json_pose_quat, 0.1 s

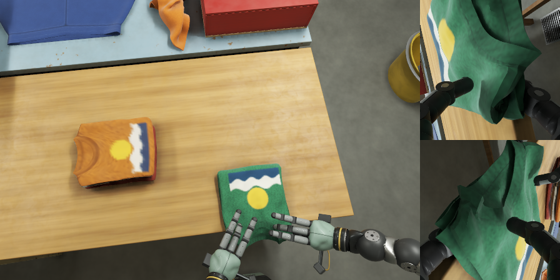R 483 -71 23, 26 81 -53, 17 50 85, 42, tips 0 -35 145, 23 103 129, 0 24 147, -23 103 129. L 487 64 21, 72 -44 -54, -45 29 -84, 41, tips 0 35 145, 23 -103 129, 0 -24 147, -23 -103 129. Base. Camera 502 148 913, 29 -4 -95, -11 -99 1
{"right": {"position": [0.483, -0.071, 0.023], "rotation": [0.073, 0.141, 0.862, 0.481], "gripper": 0.042, "thumb": [0.000, -0.035, 0.145], "index": [0.023, 0.103, 0.129], "middle": [0.000, 0.024, 0.147], "ring": [-0.023, 0.103, 0.129]}, "left": {"position": [0.487, 0.064, 0.021], "rotation": [0.237, -0.422, 0.768, -0.419], "gripper": 0.041, "thumb": [0.000, 0.035, 0.145], "index": [0.023, -0.103, 0.129], "middle": [0.000, -0.024, 0.147], "ring": [-0.023, -0.103, 0.129]}, "base": [0.000, 0.000, 0.000]}

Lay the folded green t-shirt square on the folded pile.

{"right": {"position": [0.483, -0.072, 0.021], "gripper": 0.032, "thumb": [0.000, -0.029, 0.145], "middle": [0.000, 0.019, 0.147], "ring": [-0.023, 0.102, 0.129]}, "left": {"position": [0.486, 0.065, 0.018], "gripper": 0.031, "thumb": [0.000, 0.029, 0.145], "middle": [0.000, -0.019, 0.147]}}
